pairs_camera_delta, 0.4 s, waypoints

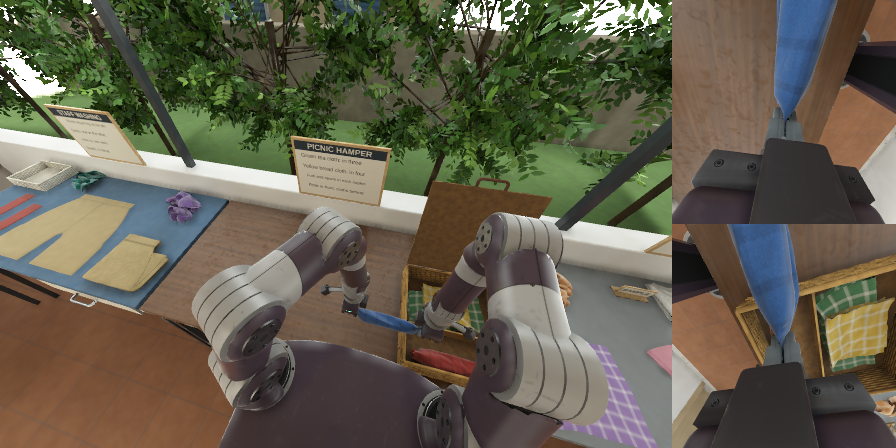R 284 350 728, 1 66 75, 32 -71 62, 7. L 54 296 776, 0 66 75, -30 71 -63, 6. Base. Head 15 48. Camera 959, 0 -67 -74

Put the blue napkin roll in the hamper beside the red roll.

R: position x=+0 y=+0 z=+0 rotation rx=+0.0 ry=+0.0 rz=+0.0 grip=-1 | L: position x=+0 y=+0 z=+0 rotation rx=+0.1 ry=+0.0 rz=+0.0 grip=-1 | base forward=+0 left=-6 turn_left=+0.0
